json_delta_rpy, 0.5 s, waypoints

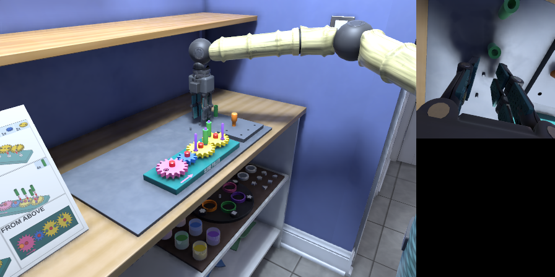R 917 -338 54, 0 0 -100, -100 -8 0, 31. Base. Camera 215 474 491, 57 -69 -45, -77 -64 0

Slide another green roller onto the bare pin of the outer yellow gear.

{"arm": {"position": {"x": 3.1, "y": -42.0, "z": -11.6}, "rotation": {"roll": 0.0, "pitch": 0.0, "yaw": -0.1}}}
